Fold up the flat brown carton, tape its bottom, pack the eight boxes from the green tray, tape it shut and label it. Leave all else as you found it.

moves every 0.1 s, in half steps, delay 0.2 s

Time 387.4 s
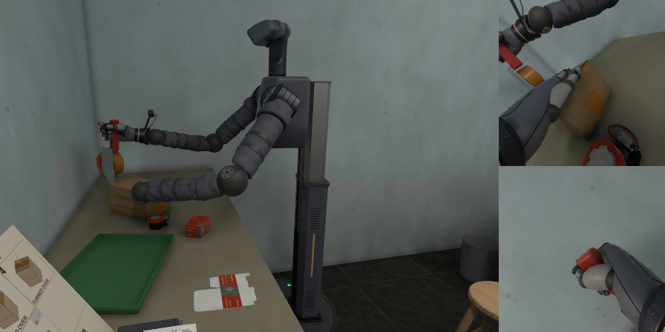C515 R357546574448498415418475551000t534564605i519539577m505533577r492526576l481528576e459572654 L410616554489587548519549415029t556396574i527356596m504347601r482355597l460376584e490571488

R497498499494502482500 Li500507507
R495500499494502478500e478472522 Lr500504505l501501501
R498500497 L502516496m501504504
Li500507508
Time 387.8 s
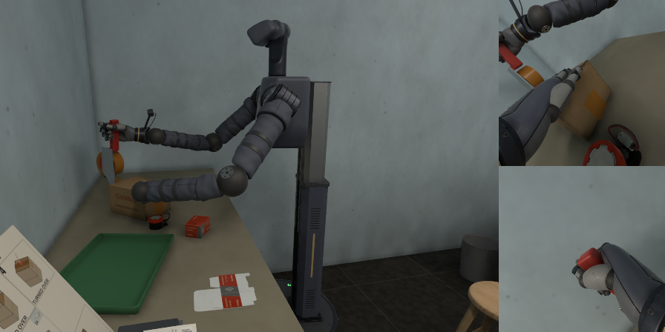C515 R356546574447499415417481552000t534564605i519539577m505534577r492526576l481528576e457570656 L410616554489587548519549415029t556396574i527357597m504347602r482355597l460377585e490571488

Lm500504505l500501501
R501496495498500492500 Li499507507m500504505r499503504
hold
R501496497 Lm500503504r499504504
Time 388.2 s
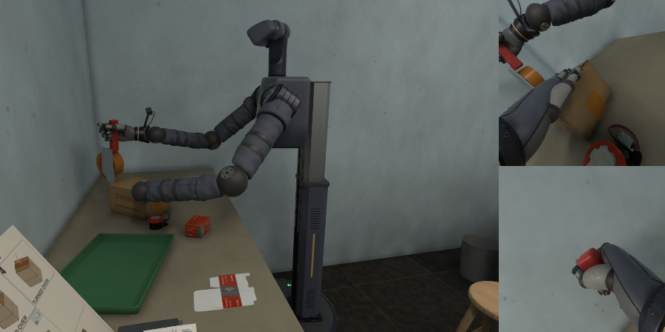C515 R356546574448500415416482551000t534564605i519539577m505534577r492526576l481528576e457569656 L410616553489587548519550415029t556396574i527357597m505347602r483355598l460377585e490571488

R501492497 Lr500507507
R502480496497502490500 Lm500503503r500506506
R501470495 Lr499502502
R503466494496500489500e490484499 Lr499502502
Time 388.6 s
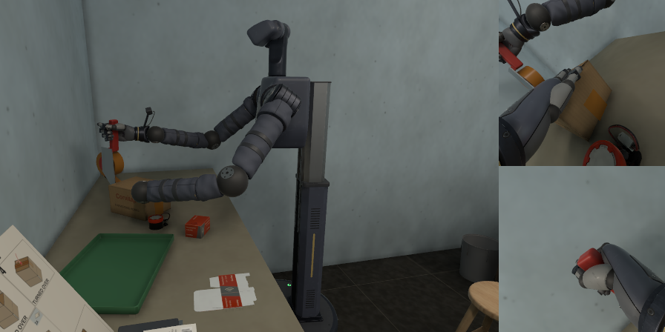C515 R356546574448501415416483551000t534564605i519539577m505534577r492526576l481528576e456568657 L410616554488587548519550415029t556396574i527357597m504347603r482356598l460377585e490571488

R503468494e490486499
R503468494496502489500e485480502
R503474494496502489500 Li499507508
R504482495
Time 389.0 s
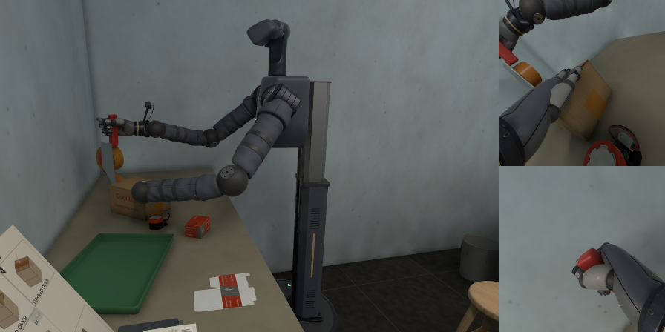C515 R356540574448501415416484551000t534564605i519539577m505534577r492526576l481529576e454566657 L410616554489587548519550415029t556396574i527357597m504347602r482355597l460377585e490571488

R502492496 Ll499501501
Li500507507
Li500506507l500501502
R506488494
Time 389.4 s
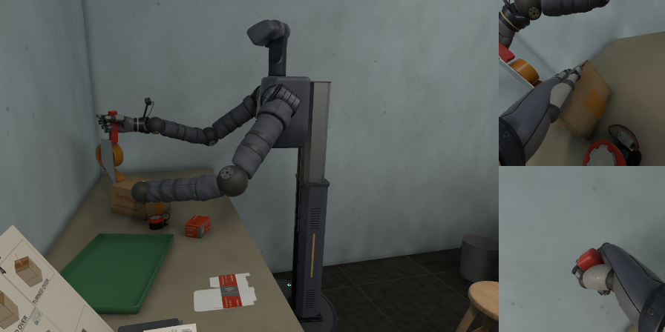C515 R356538574448502415415485551000t534564605i519539577m505534577r492526575l481529577e454565658 L410616553489587548519550415029t556396574i527357597m504347602r482355597l460377585e490571488

R511478491499502494500 Li500506506
R516470488500502500500 Li499510509l500503503
R523472484500502504500 Li499509508l500504504
R525480483502502508500 Li500507507r500503503l500503503
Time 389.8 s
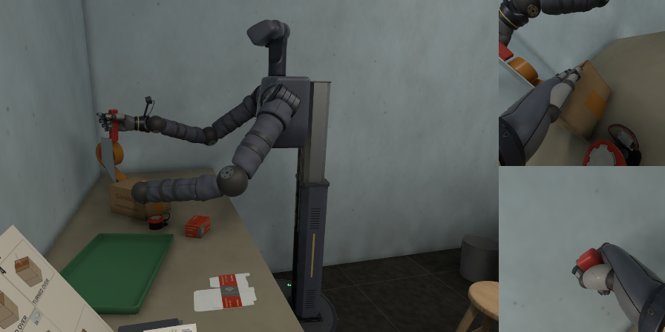C515 R358535573448502415416482551000t534564605i519539577m505534577r492526575l481529577e453564658 L410616553489587548519550415029t556396574i527356597m504347602r482355597l460377585e490571488

R523484484504500511500 Li500506506r500503502l500501500
R525488483506500515500e507510496 Ll501500500
R529490483508500518500e510514494
R531494482510500517500e514518492 Lr500504504l500501501
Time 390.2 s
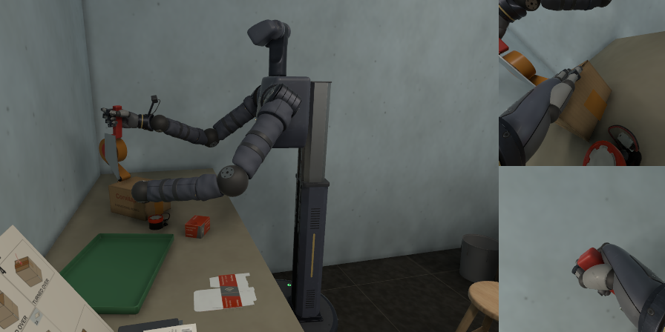C515 R363531570448500415418473550000t534565605i519539577m505534577r492525575l481527575e455566657 L410616554488587548519549415029t556396574i526357597m504347602r482356597l460378585e490571488

R533502481509500516500e517522493 Li500506507r500504503l500501501
R535506480509500516500e519522493
R536508479510498517500e521522492 Lm501503504r500503503
R536508479510498517500e519520493
